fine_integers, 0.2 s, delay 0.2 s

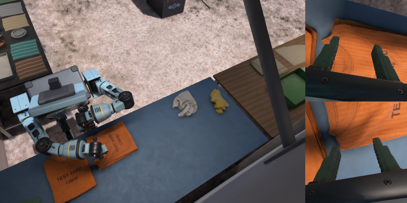R 552 65 954, -14 7 -99, 1 100 7, 54. L 330 67 954, -13 7 -99, 1 100 7, 55. Base. Camera 1091 51 2323, -45 33 -83, 52 85 6
55175,6485,95429,-86,-29998,-1080,5450,33045,6732,95396,-69,-30090,-1090,5494,0,0,0

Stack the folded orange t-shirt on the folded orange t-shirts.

56177,4902,91393,-59,-30522,-1113,5450,33591,5219,91397,-39,-30609,-1137,5494,0,21,1
